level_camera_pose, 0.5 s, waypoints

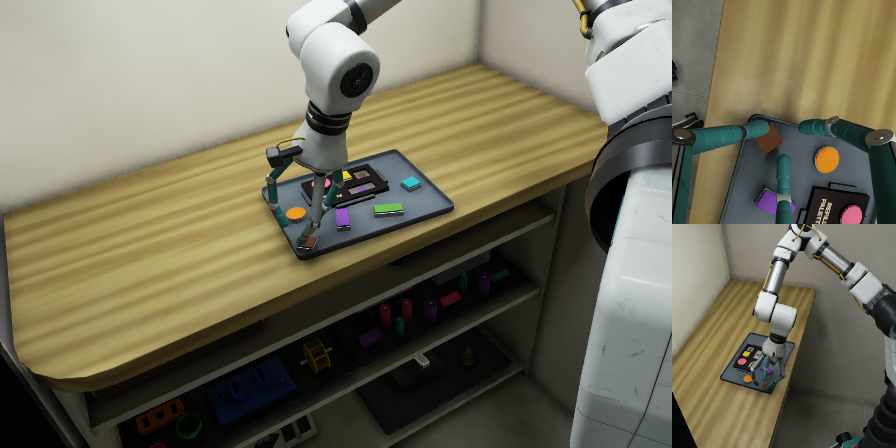R -104 535 692, -31 95 11, -16 -16 97, 36, tips 0 -24 199, 21 12 200, -21 12 200. Base. Camera 577, -5 61 79, 100 8 0
R474634423469595511484484597036t500500500i500500500m500500500 B500500500

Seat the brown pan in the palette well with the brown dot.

R474638423468594512485483597036m501500500 B500500501
